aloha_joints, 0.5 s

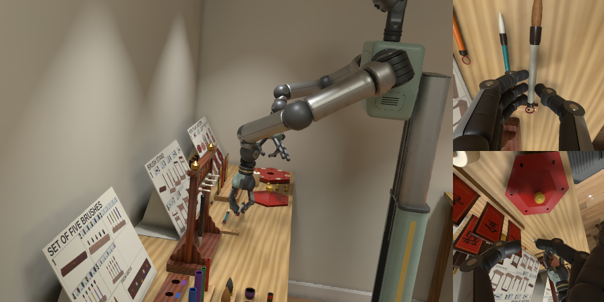R joints 44 57 -63 106 -63 -15 -25, 482 -218 196, 14 35 -93, -87 49 5, 20, tips 0 -20 129, 23 103 129, 0 18 131, -23 103 129. L joints 60 20 -93 67 -62 -25 127, 549 129 64, 9 3 -100, -99 8 -8, 9, tips 0 19 145, 23 -9 146, 0 -8 146, -23 -7 147. Torso joints 928. Base. Camera 376 1849 743, 13 -96 -25, -98 -16 9
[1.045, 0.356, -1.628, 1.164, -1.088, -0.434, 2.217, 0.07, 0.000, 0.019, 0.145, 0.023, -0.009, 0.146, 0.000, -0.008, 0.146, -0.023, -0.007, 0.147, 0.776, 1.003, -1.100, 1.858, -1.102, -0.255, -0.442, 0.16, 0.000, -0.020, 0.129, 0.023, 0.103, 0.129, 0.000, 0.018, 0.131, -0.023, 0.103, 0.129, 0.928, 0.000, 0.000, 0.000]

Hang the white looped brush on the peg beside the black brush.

[1.055, 0.830, -1.812, 1.849, -0.626, -0.918, 1.722, 0.00, 0.000, 0.005, 0.140, 0.023, -0.003, 0.144, 0.000, -0.002, 0.144, -0.023, -0.001, 0.144, 0.777, 1.001, -1.101, 1.855, -1.102, -0.254, -0.444, 0.16, 0.000, -0.019, 0.129, 0.023, 0.102, 0.129, 0.000, 0.018, 0.130, -0.023, 0.103, 0.129, 0.927, 0.000, 0.000, 0.000]
